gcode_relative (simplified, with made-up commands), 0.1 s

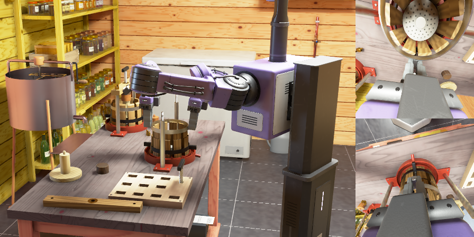R 329 146 139, 12 7 -99, -53 85 -1, 11. L 483 241 138, 3 1 -100, -53 85 -1, 11. Base. Camera -875 1520 712, 65 -70 -28, -73 -68 0

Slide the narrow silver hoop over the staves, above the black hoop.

T1 G91 G1 X0.0 Y0.0 Z0.0 A0.0 B0.0 C0.0 S0.3
T2 G91 G1 X0.0 Y0.0 Z0.0 A0.0 B0.0 C0.0 S0.3
